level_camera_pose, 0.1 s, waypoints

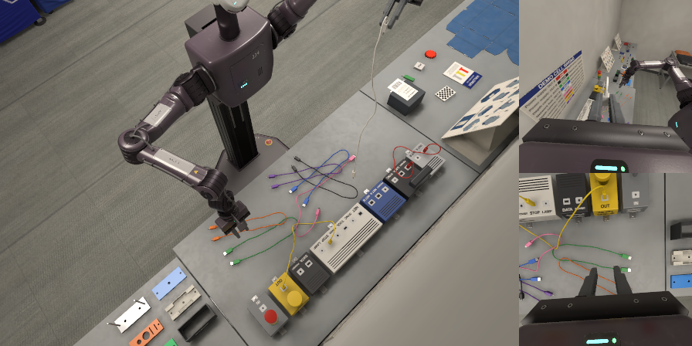R -193 1225 405, 17 97 -18, -74 0 -67, 30. L 268 692 790, -49 44 -75, -84 1 54, 12. Base. Camera 1438, -9 88 46, 99 10 0
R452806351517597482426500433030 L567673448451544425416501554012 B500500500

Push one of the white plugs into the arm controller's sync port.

R452806351516597482425500433030 L567671448451541423416501554000 B500501500
